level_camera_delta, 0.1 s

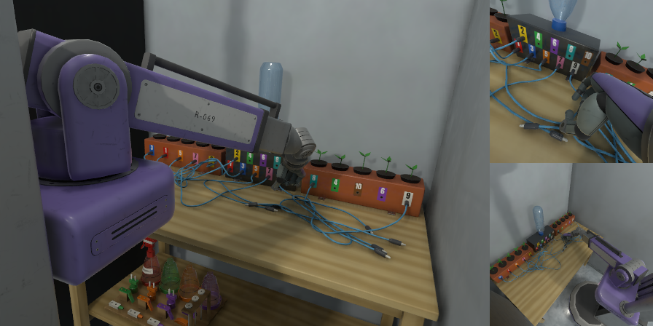R 122 379 974, -35 92 15, 44 2 90, 8, tips 17 28 104, 18 67 105, 6 36 87, -9 32 79, -18 32 70. Base. Camera 444, 1 30 96, 100 -5 0

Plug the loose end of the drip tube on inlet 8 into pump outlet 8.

R481508490498473498499t500500500i500500500m500500500r500500499l500500500 B500500500
